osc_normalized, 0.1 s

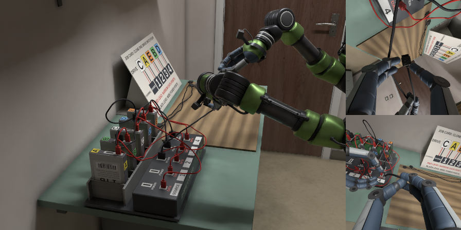R 476 -59 288, 79 2 -61, 22 -94 24, 0, tips 0 -1 143, 12 2 146, -12 1 145. L 508 27 214, 15 -73 -67, 83 -28 49, 22, tips 0 22 145, 12 -15 146, -12 -20 146. Base. Camera 318 1143 690, 24 -87 -43, -96 -26 -2

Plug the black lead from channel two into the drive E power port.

[0.000, 0.000, 0.000, 0.000, 0.000, 0.000, 1.00, 0.000, 0.000, 0.000, 0.000, 0.000, 0.000, 0.000, 0.000, 0.000, 0.014, -0.013, -0.008, -0.004, 0.005, -0.005, 0.62, 0.000, 0.000, 0.000, 0.000, 0.000, 0.000, 0.000, 0.000, 0.000, 0.000, 0.000, 0.000]
